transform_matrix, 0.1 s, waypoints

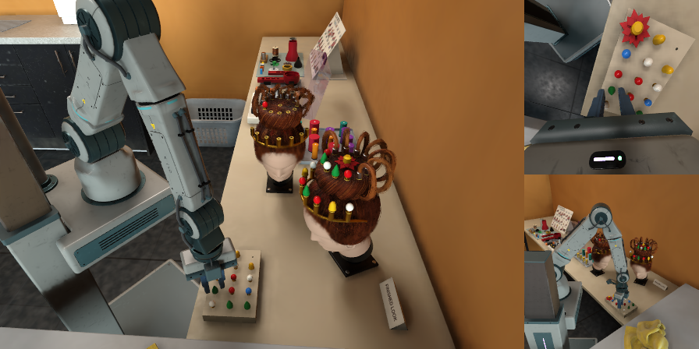R 77 -373 -3, 0 0 -100, 90 -45 0, 24. Base. Camera -176 -779 674, 57 55 -61, 68 -74 -2
matrix: 0.446 0.895 0.001 0.077 0.895 -0.446 0.002 -0.373 0.002 0.000 -1.000 -0.003; gripper: 0.024
base: 0.000 0.000 0.000

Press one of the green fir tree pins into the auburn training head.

matrix: 0.447 0.894 0.001 0.077 0.894 -0.447 0.000 -0.373 0.000 0.001 -1.000 -0.016
base: 0.000 0.000 -0.001
